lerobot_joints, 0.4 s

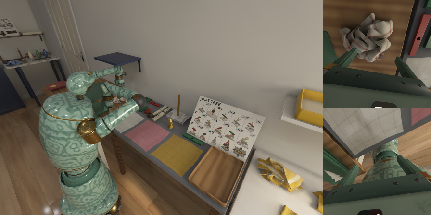R joints 125 6 -81 119 -95 104 -96, 311 32 138, -17 2 -98, -5 -100 -2, 110. L joints 123 59 -91 89 141 -125 75, 578 375 126, 0 0 -100, 0 -100 0, 110. Torso joints 140. Base. Camera 77 -954 789, 51 67 -55, 79 -61 -1
{"right_j1.pos": 125.5, "right_j2.pos": 6.3, "right_j3.pos": -80.9, "right_j4.pos": 118.8, "right_j5.pos": -95.2, "right_j6.pos": 104.3, "right_j7.pos": -96.1, "right_grip.pos": 100, "left_j1.pos": 123.0, "left_j2.pos": 58.9, "left_j3.pos": -91.2, "left_j4.pos": 89.0, "left_j5.pos": 141.0, "left_j6.pos": -125.4, "left_j7.pos": 74.8, "left_grip.pos": 100, "t1.pos": 139.6, "forward.pos": 0.0, "left.pos": 0.0, "turn_left.pos": 0.0}

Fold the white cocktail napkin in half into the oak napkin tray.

{"right_j1.pos": 129.8, "right_j2.pos": 3.6, "right_j3.pos": -88.5, "right_j4.pos": 119.5, "right_j5.pos": -100.4, "right_j6.pos": 98.7, "right_j7.pos": -106.8, "right_grip.pos": 100, "left_j1.pos": 122.9, "left_j2.pos": 58.9, "left_j3.pos": -91.2, "left_j4.pos": 88.9, "left_j5.pos": 140.9, "left_j6.pos": -125.3, "left_j7.pos": 74.7, "left_grip.pos": 100, "t1.pos": 140.2, "forward.pos": 0.0, "left.pos": 0.1, "turn_left.pos": 0.0}
